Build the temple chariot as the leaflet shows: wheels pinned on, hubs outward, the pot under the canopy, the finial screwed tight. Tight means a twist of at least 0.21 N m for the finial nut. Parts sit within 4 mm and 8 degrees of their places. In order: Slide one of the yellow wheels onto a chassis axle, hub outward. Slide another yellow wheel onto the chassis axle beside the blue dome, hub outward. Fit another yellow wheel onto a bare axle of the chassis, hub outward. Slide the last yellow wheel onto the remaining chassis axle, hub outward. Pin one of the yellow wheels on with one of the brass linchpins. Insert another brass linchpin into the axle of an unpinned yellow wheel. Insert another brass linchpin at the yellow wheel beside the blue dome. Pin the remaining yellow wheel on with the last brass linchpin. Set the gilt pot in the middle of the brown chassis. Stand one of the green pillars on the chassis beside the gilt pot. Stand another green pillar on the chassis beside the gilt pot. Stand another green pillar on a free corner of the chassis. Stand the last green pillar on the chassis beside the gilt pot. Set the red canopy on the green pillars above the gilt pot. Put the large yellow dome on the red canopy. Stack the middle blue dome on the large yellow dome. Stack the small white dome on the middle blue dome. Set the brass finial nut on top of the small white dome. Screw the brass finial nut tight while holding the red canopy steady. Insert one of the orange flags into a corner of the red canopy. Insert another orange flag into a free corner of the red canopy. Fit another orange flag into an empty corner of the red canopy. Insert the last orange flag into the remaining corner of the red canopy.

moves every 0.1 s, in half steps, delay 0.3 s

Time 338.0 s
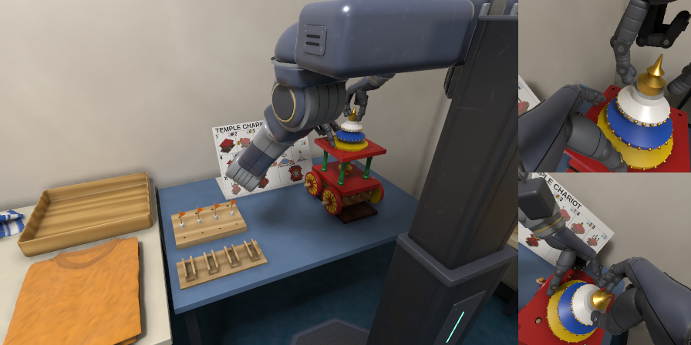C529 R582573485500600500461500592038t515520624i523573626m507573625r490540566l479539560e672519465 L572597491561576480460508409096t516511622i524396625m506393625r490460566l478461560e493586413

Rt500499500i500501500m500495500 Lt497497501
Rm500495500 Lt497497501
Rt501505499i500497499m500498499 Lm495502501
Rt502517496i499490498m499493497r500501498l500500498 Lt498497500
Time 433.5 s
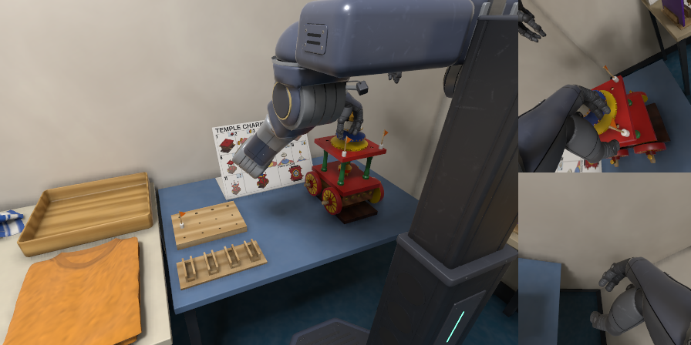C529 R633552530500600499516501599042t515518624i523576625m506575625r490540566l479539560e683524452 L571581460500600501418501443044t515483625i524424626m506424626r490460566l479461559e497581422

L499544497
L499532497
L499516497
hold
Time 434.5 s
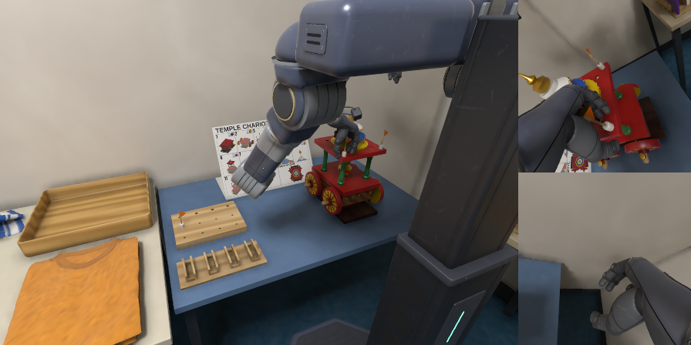C529 R633552530500600499517501599042t515518624i523576625m506575625r490540566l479539560e683524452 L571596460500600500417500444044t515483625i524424626m506424626r490460566l479461559e497589410

Lt500495500i500506500m500506500
Li500507500m500506500
Lt500495500i500507500m500506500
Lt500495500i500507500m500506500
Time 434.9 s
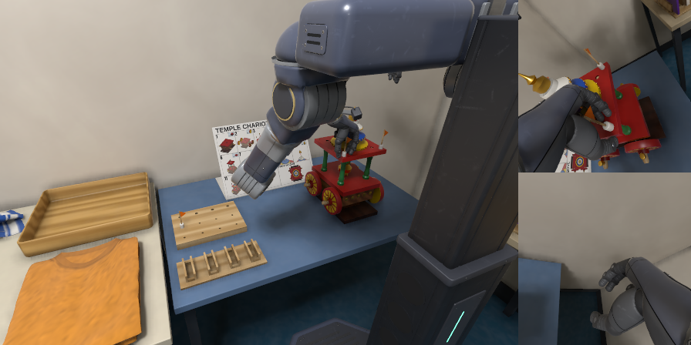C529 R633552530500600499516501599042t515518624i523576625m506575625r490540566l479539560e683524452 L571596460500600500417500444031t515477625i524431626m506430626r490460566l479461559e497589410

Lt500495500i500507500m500506500
Lt500495500i500507500m500506500
Lt500495499i500507499m500506499
Lt500495500i500507499m500506500
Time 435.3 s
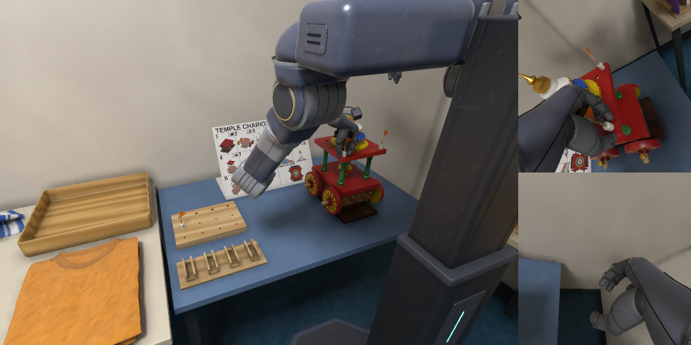C529 R633552530500600499516501599042t515518624i523576625m506575625r490540566l479539560e683524452 L571596460500600500417500444018t515471625i524439626m506438626r490460566l479461559e497589410

Lt500498499i499503499m500502499
Lt500493498i499504498m500503498r500500499
L497500496t501488496i498505498m500504497r500500497l501500497
Lt501487496i499506498m500505497
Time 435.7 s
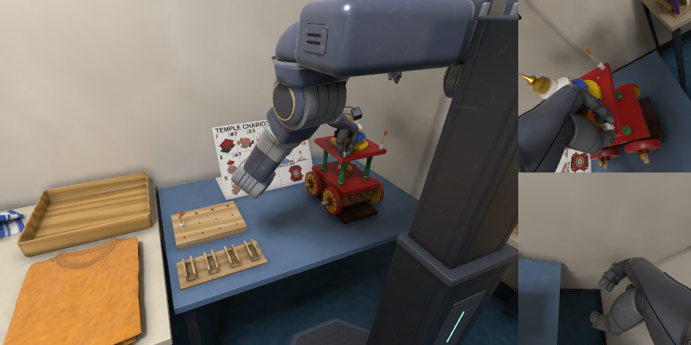C529 R633552530500600499516501599042t515518624i523576625m506575625r490540566l479539560e683524452 L571596460500600500417500444007t515467625i524445626m506444626r490460566l479461559e497589410

Lr500500497
Lr500500497l501499497
Lt501489497
L499500497500498500500r500500497
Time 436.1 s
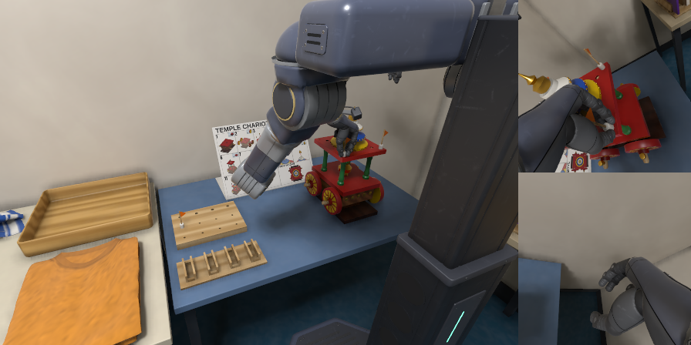C529 R633552530500600499516501599042t515518624i523576625m506575625r490540566l479539560e683524452 L571596460500600500417500444006t515466624i524446626m507444625r490460563l479461557e497589410

L499498497500496500500r500499497l500500498
L499498497500494500500
L499500497500494500500
L499500497500494500500t502489496r500499498l500499499
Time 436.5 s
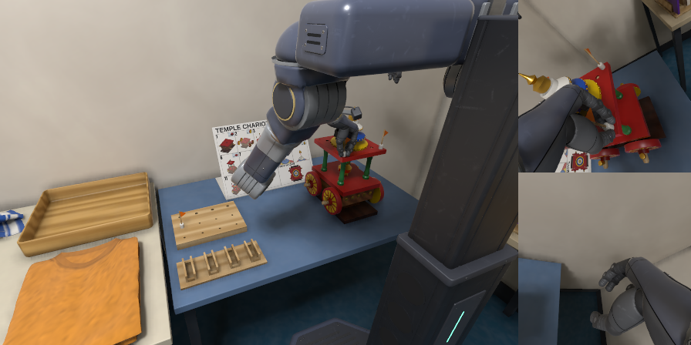C529 R633552530500600499516501599042t515518624i523576625m506575625r490540566l479539560e683524452 L571596460500600500418500443006t515465624i525446626m507444625r490460560l479460554e497589410

L499498497500494500500
L499500497500494500500
Lr499499499l500499499
L499498497500496500500
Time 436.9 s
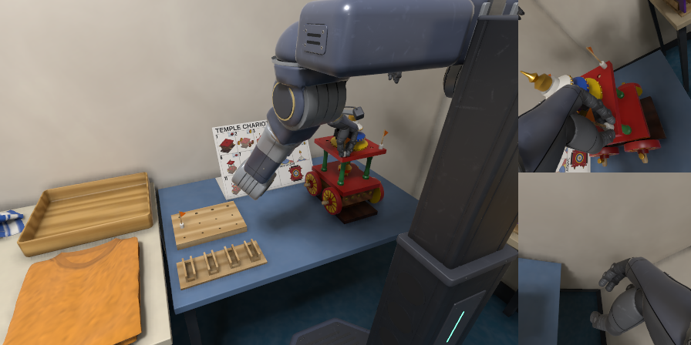C529 R632552530500600499516501599042t515518624i523576625m506575625r490540566l479539560e683524452 L571596460500600500420500440005t515465624i525446626m507444625r490459558l479460553e497590410

L499498497500494500500
hold
hold
Lt501492498i498505498m499504498
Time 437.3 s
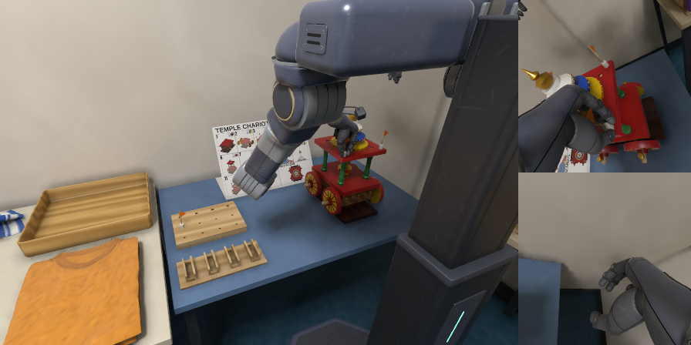C529 R633552530500600499516501599042t515518624i523576625m506575625r490540566l479539560e683524452 L571596460500600500422500437005t515465624i525446626m507444625r490458557l478459552e498590409

Lt500497499i499502499m500501499
Lt500501500i500499500m500499500
Lt500502500i500498500m501498500
Lt500503500i500497500m500497500
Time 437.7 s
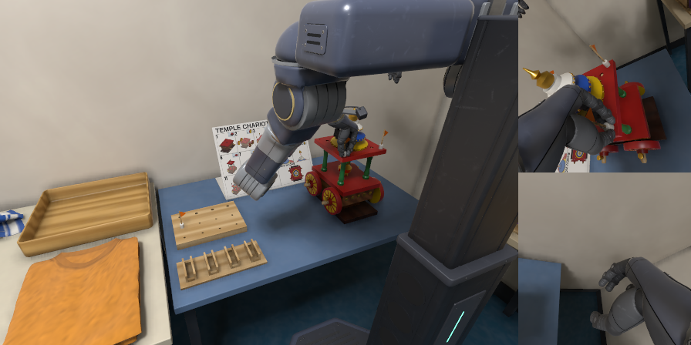C529 R633552530500600499516501599042t515518624i523576625m506575625r490540566l479539560e683524452 L571596460500600500423500436006t515465624i525446626m507444625r490458556l478459551e498590409

Lt500504500i500496500m500496500
Lt500511500i500484500m500487500r500500502l500501501
Lt500515500i500481499m500483500r500502506l501502505
Lt500511500i499485499r500500505l500501504
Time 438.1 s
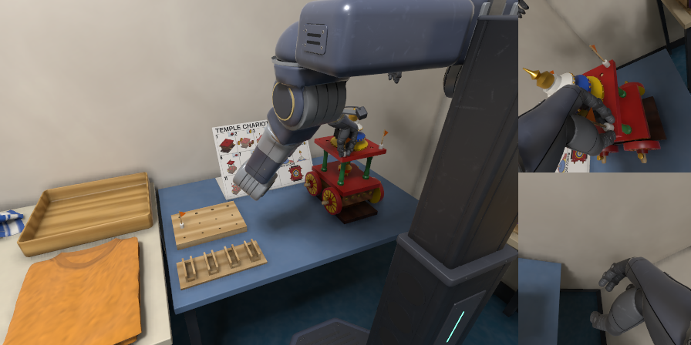C529 R633552530500600499516501599042t515518624i523576625m506575625r490540566l479539560e683524452 L571596460500600500423500436010t515468624i524444626m507442625r490458556l478459551e498590409

Lr500501503l500501503
Lr500500502l500500502
Lr500500502
L499498497r500500502l501500502
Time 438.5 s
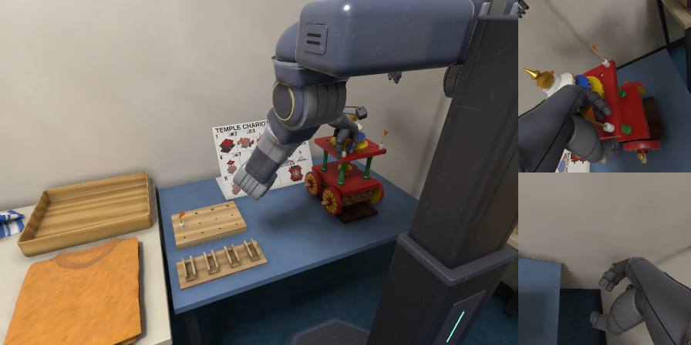C529 R633552530500600499516501599042t515518624i523576625m506575625r490540566l479539560e683524452 L571596460500600500423500436041t515481624i524426625m507426625r490459561l478460555e498590409

L499486497r500500502
L497470496r500500502l501500502
L499454497
L499444497r500501501
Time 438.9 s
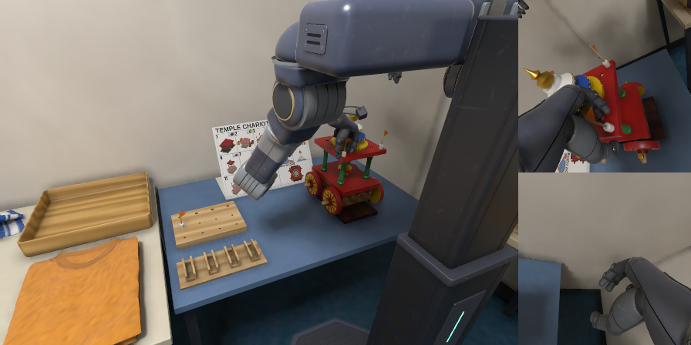C529 R632552530500600499516501599042t515518624i523576625m506575625r490540566l479539560e683524452 L571596460500600500423500436044t515483624i524424625m507424625r490459564l478461557e498590409

L498438499
L499438497r500501501
L499448497
L499462497
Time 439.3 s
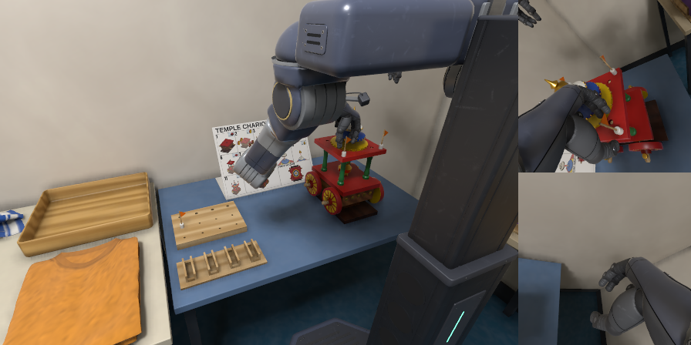C529 R633552530500600499517501599042t515518624i523576625m506575625r490540566l479539560e683524452 L571585460500600500423500436044t515483624i524424625m507424625r490459565l479461559e498585416

L499480497
L497494496
hold
hold
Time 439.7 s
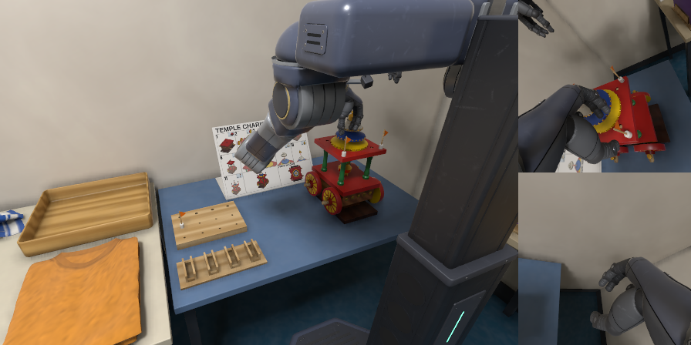C529 R633552530500600499517501599042t515518624i523576625m506575625r490540566l479539560e683524452 L571575460500600500423500436044t515483624i524424625m507424625r490460566l479461559e499579424

L477492493500496500500t500496500i500503500m500504500
L451488492500492500500t500493500i500507500m500507500
L426508488501488498500t500495500i500501500m500502500r500500499e460522454
L410530485500484500500t500498500i500501500m500502500r500499500
L404540482500484500500t500497500i500504500m500505500
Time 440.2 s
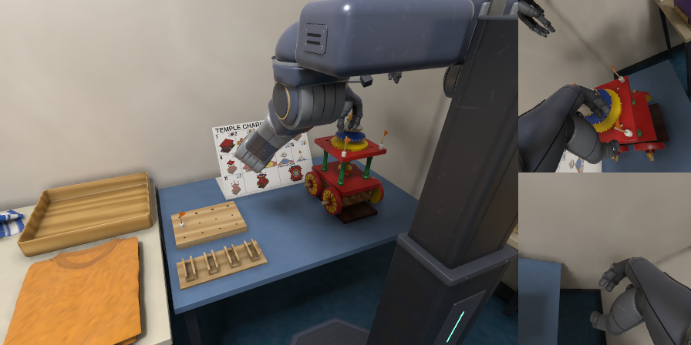C529 R633552530500600499516501599042t515518624i523576625m506575625r490540566l479539560e683524452 L569575460500600500424500435043t515482624i524424625m507424625r490460566l479461559e498578424

L404542482502484501500t500496500i500504500m500505500
L404542482500484500500i500504500m500504500
L403542484499484502500t500499500i500499500m500501500
L403542484499484502500t500495499i500502500m499503499r500500499
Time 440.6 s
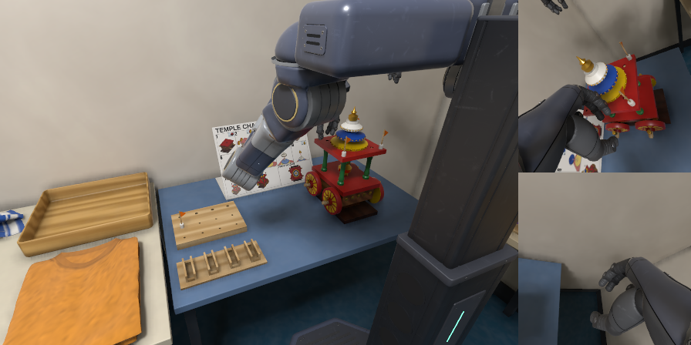C529 R632552530500600499516501599042t515518624i523576625m506575625r490540566l479539560e683524452 L551580457501600500432501427033t515477624i524428625m507429625r490459566l479461559e490586410

L403542484499484502500t500499500i500499500m499500500r500501500
L403542484499486502500t500496499i500502500m500502499r500500499
L403542484499484502500t500501501m500499501r500500501
L403542484499484502500t500498500i500501500m500501500r500500499
